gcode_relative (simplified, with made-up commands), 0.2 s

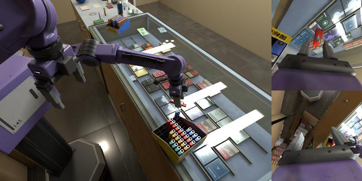R 424 14 301, 0 0 -100, 0 100 0, 94. L 729 301 21, 26 -2 -97, 8 100 0, 44. Camera 713 -196 610, -26 63 -74, 94 33 -5

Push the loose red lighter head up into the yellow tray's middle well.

T2 G91 G1 X0.2 Y0.2 Z-0.9 A0.0 B0.1 C-0.2 S44.0
